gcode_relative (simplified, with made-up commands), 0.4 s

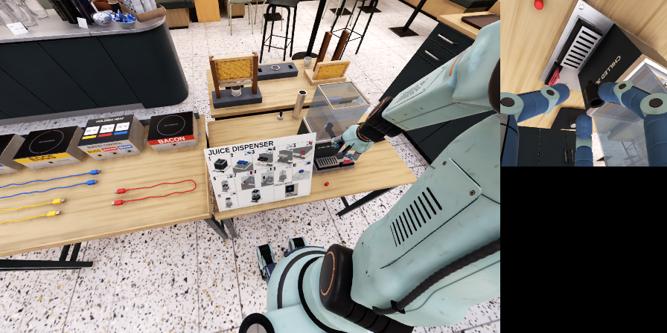R 358 -236 218, 31 -18 -93, 95 3 31, 34, tips 0 -25 146, 22 13 147, -21 13 147. Base. Camera 40 198 739, 50 -10 -86, -19 -98 0

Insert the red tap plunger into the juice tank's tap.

G91 G1 X-40.2 Y7.8 Z-93.4 A7.4 B13.3 C1.0 S33.8
